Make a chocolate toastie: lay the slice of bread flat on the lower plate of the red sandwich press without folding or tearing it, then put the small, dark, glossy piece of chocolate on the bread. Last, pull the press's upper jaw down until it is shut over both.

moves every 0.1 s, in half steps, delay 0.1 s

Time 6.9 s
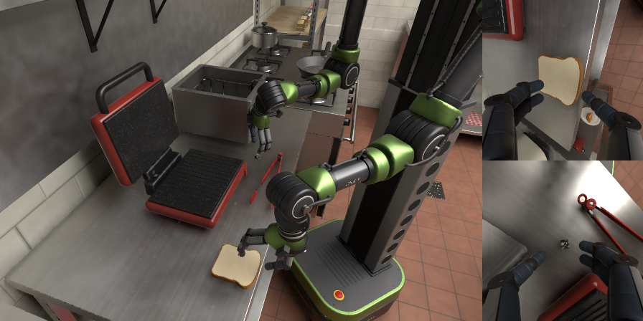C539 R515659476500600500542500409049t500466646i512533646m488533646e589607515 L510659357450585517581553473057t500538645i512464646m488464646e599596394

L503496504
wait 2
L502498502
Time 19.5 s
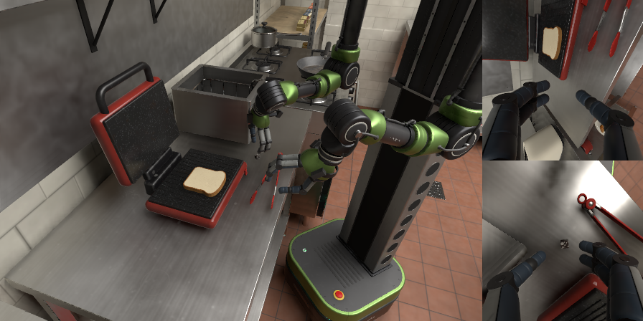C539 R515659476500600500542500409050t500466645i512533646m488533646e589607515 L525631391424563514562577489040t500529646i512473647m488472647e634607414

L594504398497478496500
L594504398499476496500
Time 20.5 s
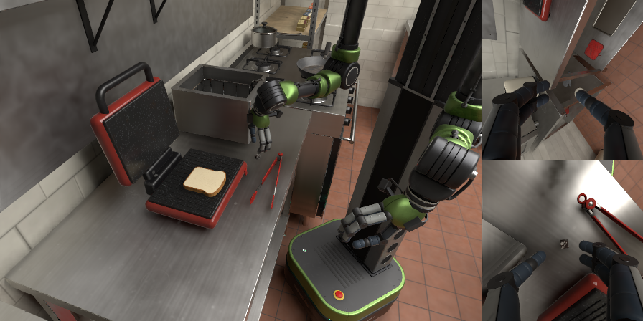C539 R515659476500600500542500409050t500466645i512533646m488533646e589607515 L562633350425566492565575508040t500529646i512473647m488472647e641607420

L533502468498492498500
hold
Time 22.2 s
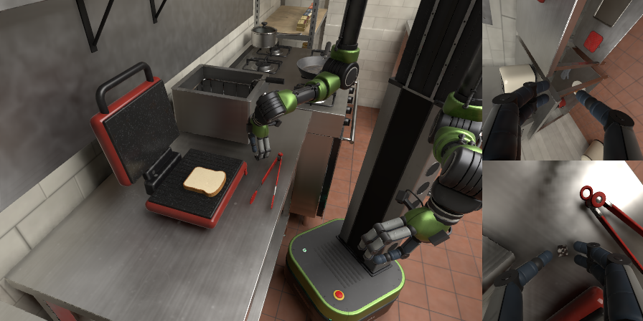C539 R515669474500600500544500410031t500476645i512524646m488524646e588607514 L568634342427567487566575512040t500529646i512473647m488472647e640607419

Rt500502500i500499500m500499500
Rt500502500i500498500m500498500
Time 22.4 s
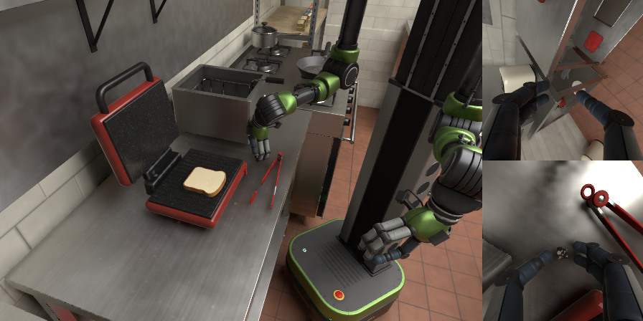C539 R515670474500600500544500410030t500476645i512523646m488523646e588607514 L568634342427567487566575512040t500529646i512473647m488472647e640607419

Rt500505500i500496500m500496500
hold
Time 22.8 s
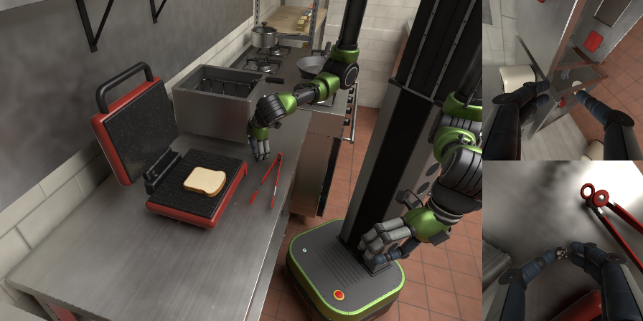C539 R515670474500600500544500410022t500481645i512520646m488520646e588607514 L568634342427567487566575512040t500529646i512473647m488472647e640607419

Ri500496500m500496500
Rt500505500i500496500m500496500
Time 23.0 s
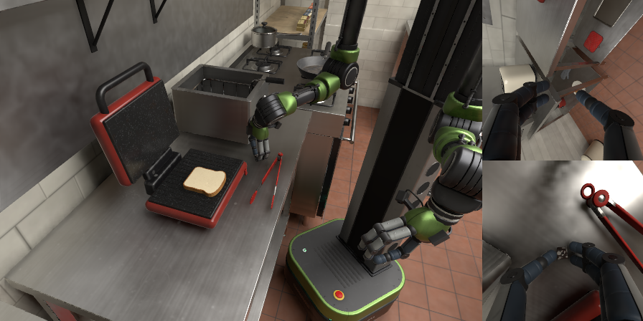C539 R515670474500600500544500410017t500483645i512517646m488517646e588607514 L568634342427567487566575512040t500529646i512473647m488472647e640607419

Rt500505500i500496500m500496500
Rt500499500i500496500m500496500
Rt500502499i500499500m500499500
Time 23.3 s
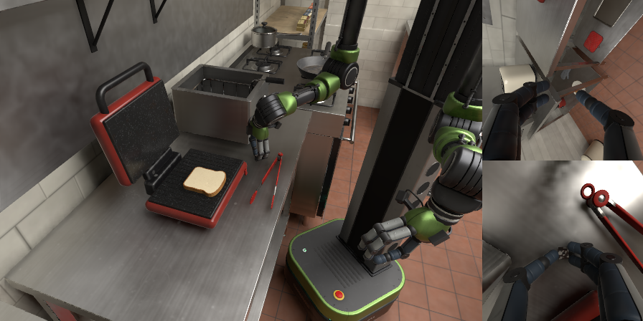C539 R515670474500600500544500410012t500486646i512515647m488515647e588607514 L568634342427567487566575512040t500529646i512473647m488472647e640607419

Rt500506498i500497499m500497499
Ri500498499m500498499
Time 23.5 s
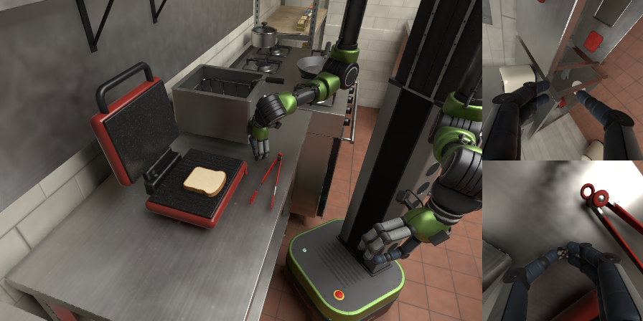C539 R515670474500600500544500410012t500485646i512515647m488515647e588607514 L568634342427567487566575512040t500529646i512473647m488472647e640607419

R500498502i500496499m500496499
R500486502
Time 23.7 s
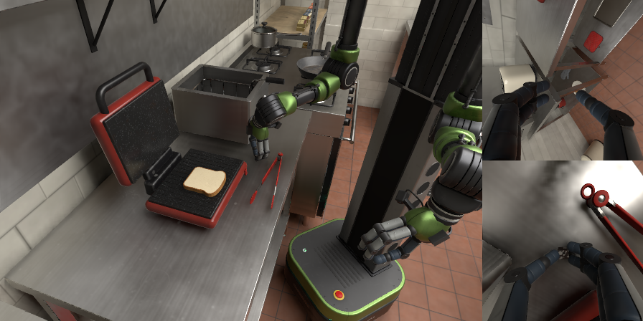C539 R515670474500600500544500410011t500487645i512515647m488515647e588607514 L568634342427567487566575512040t500529646i512473647m488472647e640607419

R500472502t500505498i500495498m500495498
R500452502
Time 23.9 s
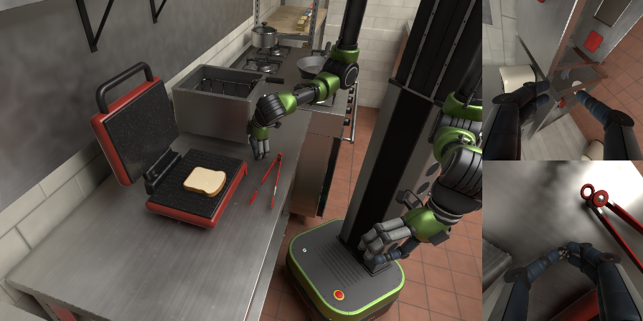C539 R515669474500600500544500410011t500487645i512515647m488515647e588607514 L568634342427567487566575512040t500529646i512473647m488472647e640607419

R502440502
R502440502
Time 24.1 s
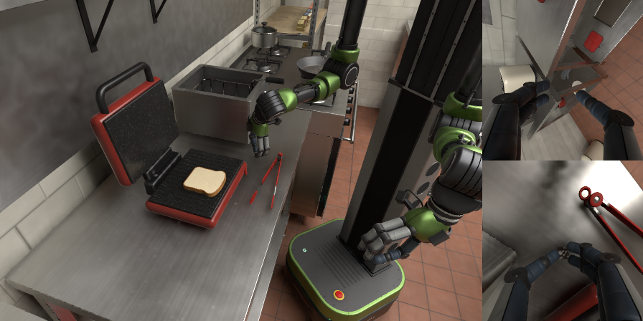C539 R514665474500600500544500410011t500487645i512515646m488515646e588607514 L568634342427567487566575512040t500529646i512473647m488472647e640607419

R502450502
R502468502
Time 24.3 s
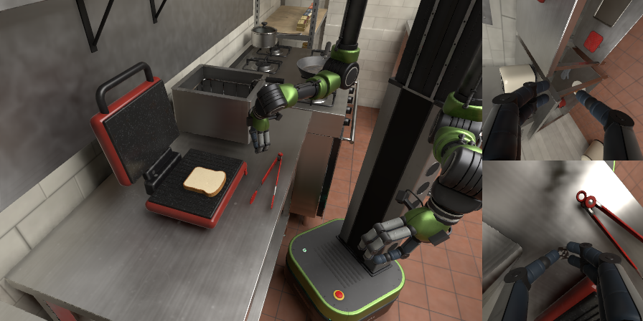C539 R515661474500600500544500410011t500487645i512515646m488515646e588607514 L568634342427567487566575512040t500529646i512473647m488472647e640607419

hold
hold
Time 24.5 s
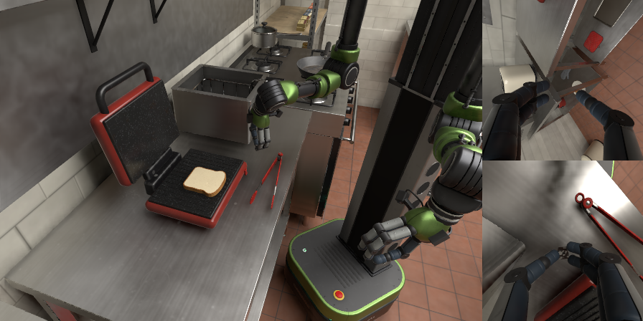C539 R515658474500600500544500410011t500487645i512515646m488515646e588607514 L568634342427567487566575512040t500529646i512473647m488472647e640607419

hold
R500498502
hold
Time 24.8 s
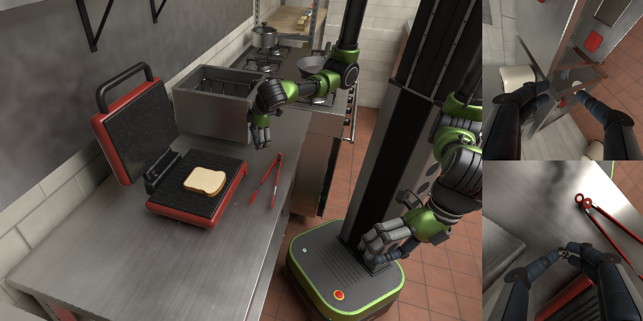C539 R515658474500600500544500410011t500487645i512515646m488515646e588607514 L568634342427567487566575512040t500529646i512473647m488472647e640607419

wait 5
R497484494500496500500
R489470484500492500500
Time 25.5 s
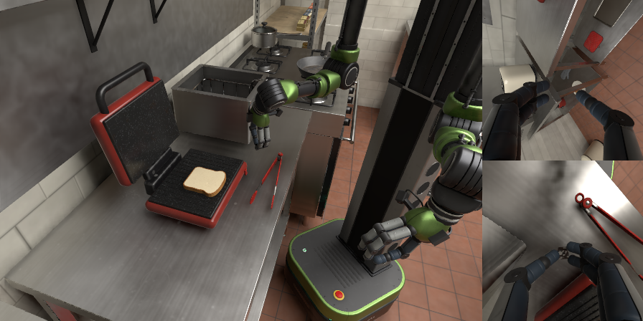C539 R515658474500600500544500410011t500487645i512515646m488515646e588607514 L568634342427567487566575512040t500529646i512473647m488472647e640607419

R478448467498484500500
R465436451498476500500
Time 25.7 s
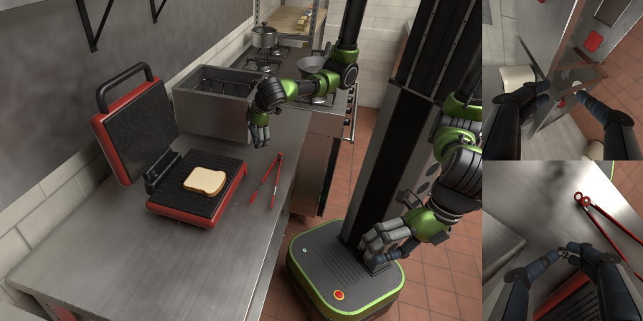C539 R514655473500600500546500411011t500487645i512515646m488515646e587607513 L568634342427567487566575512040t500529646i512473647m488472647e640607419

R451438431500468500500
R443450417500460500500
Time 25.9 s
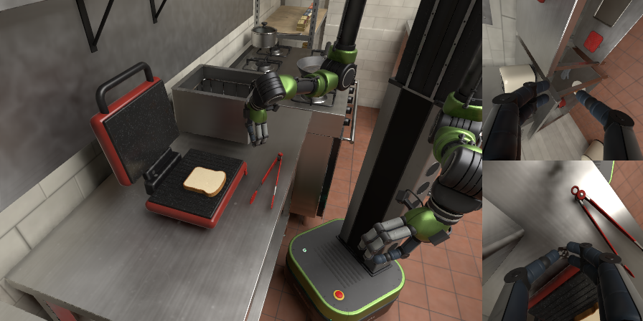C539 R511650469500600500552500415011t500487645i512515646m488515646e585607511 L568634342427567487566575512040t500529646i512473647m488472647e640607419

R437468407500456500500
R435480404500454500500
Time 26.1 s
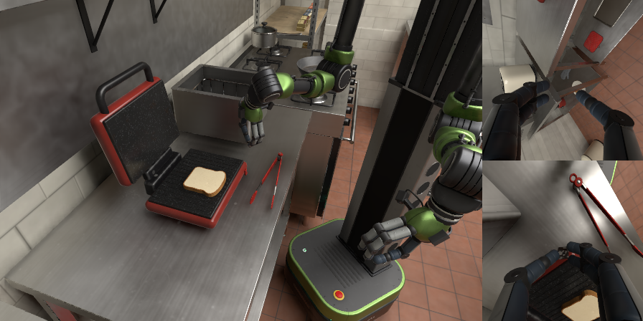C539 R506646462500600500561500421011t500487645i512515646m488515646e580606507 L568634342427567487566575512040t500529646i512473647m488472647e640607419

R434488402498454500500
R434492402498452500500
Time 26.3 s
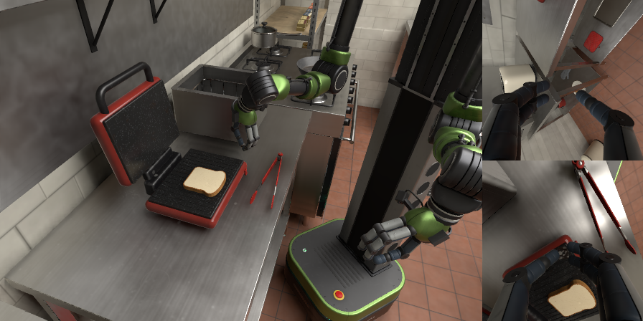C539 R500645454500600500571500429011t500487645i512515646m488515646e575605502 L568634342427567487566575512040t500529646i512473647m488472647e640607419

R434492402498452500500
R435494404498454500500
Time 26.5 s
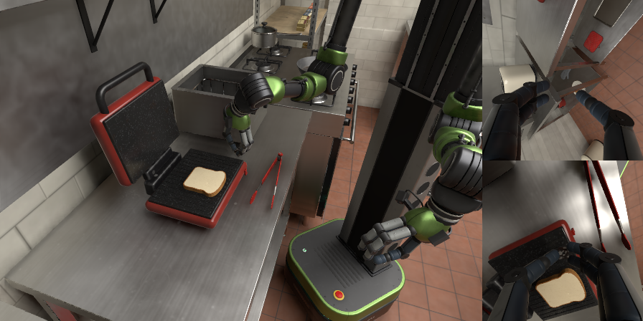C539 R495644446501600500579500439011t500487645i512515646m488515646e570603496 L568634342427567487566575512040t500529646i512473647m488472647e640607419

R438502409498456500500
R443512419498460502500
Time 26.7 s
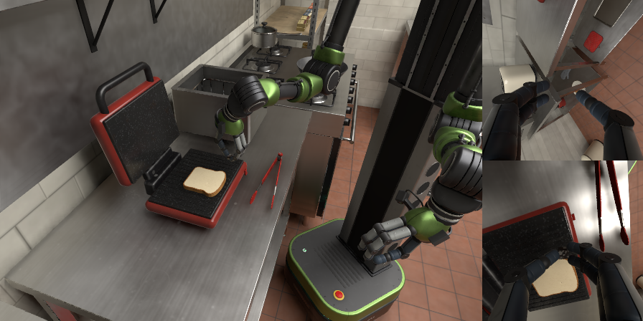C539 R489644438501600500587499450011t500487645i512515646m488515646e566601491 L568634342427567487566575512040t500529646i512473647m488472647e640607419

R454526435498468502500
R467536451498476502500
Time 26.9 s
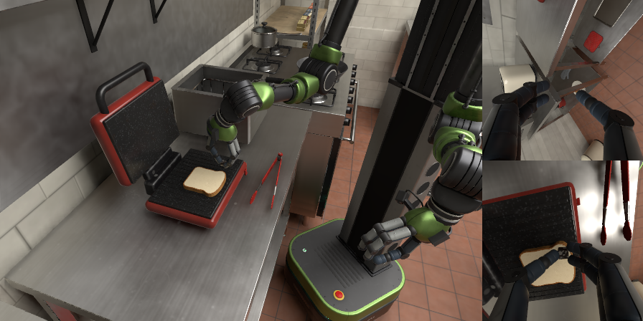C539 R485645431501600500592499460011t500487645i512515646m488515646e561599487 L568634342427567487566575512040t500529646i512473647m488472647e640607419

R481538471
R491534485498492500500
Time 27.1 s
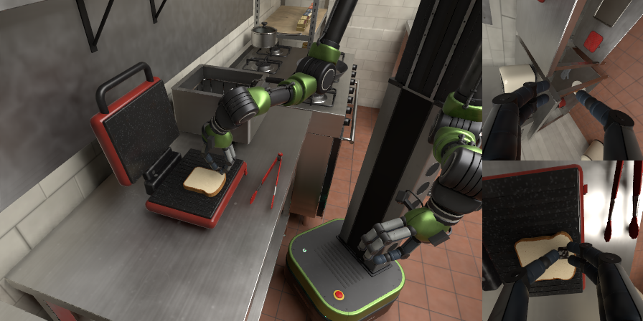C539 R482648427501600500594500466011t500487645i512515646m488515646e559597484 L568634342427567487566575512040t500529646i512473647m488472647e640607419

R497524496
hold
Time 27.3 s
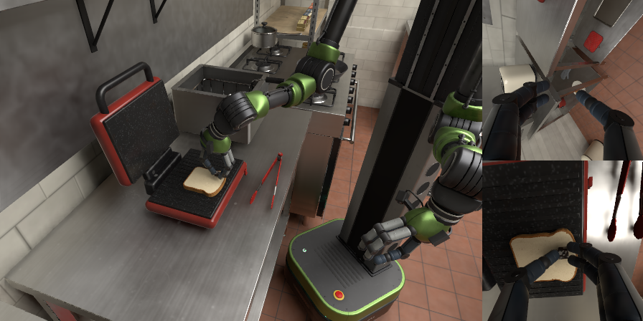C539 R481651426501600500595499468011t500487645i512515646m488515646e558596483 L568634342427567487566575512040t500529646i512473647m488472647e640607419

hold
hold
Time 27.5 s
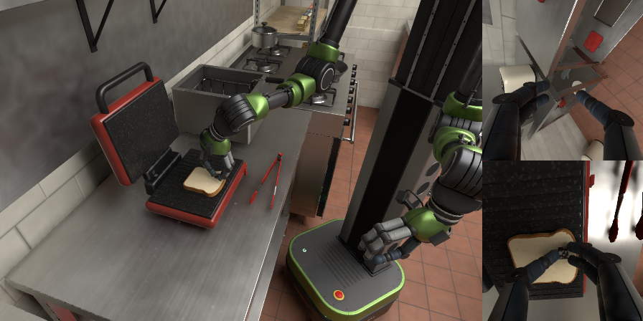C539 R481652426501600500595499468011t500487645i512515646m488515646e558596483 L568634342427567487566575512040t500529646i512473647m488472647e640607419

hold
Rt500504499i500497499m500497499
Rt500501500i500499500m500499500
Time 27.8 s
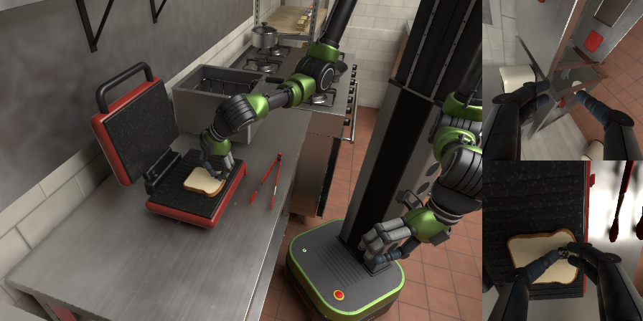C539 R481652426501600500595499468011t500487645i512515646m488515646e558596483 L568634342427567487566575512040t500529646i512473647m488472647e640607419

Rt500499500i500501500m500501500
Rt500498500i500502500m500502500
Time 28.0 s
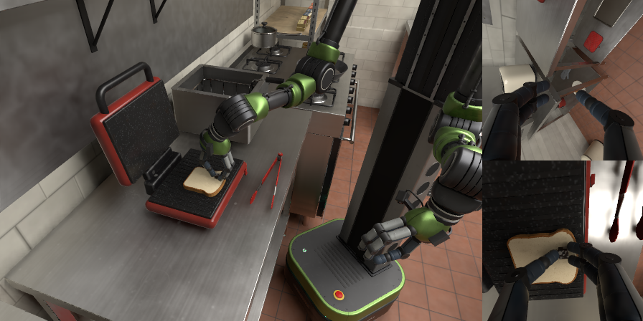C539 R481652426501600500595499468012t500486646i512515647m488515647e558596483 L568634342427567487566575512040t500529646i512473647m488472647e640607419

Rt500497500i500503500m500503500
Rt500496500i500504500m500504500
